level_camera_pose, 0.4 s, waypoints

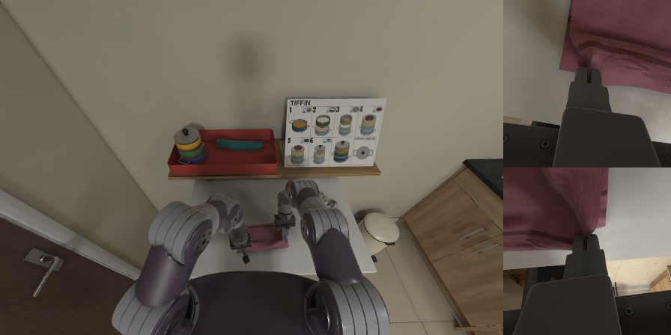R 167 951 378, 3 89 -46, 99 3 13, 2. L -46 958 327, 4 100 9, 99 -6 15, 2. Base. Head 0 48. Camera 1009, 0 74 67, 100 0 0
R542738345503589454599503513002 L489740332504600509599494515002 B500500500 E500500

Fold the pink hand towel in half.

R544740346502591459599504513000 L489740332504600509599494515000
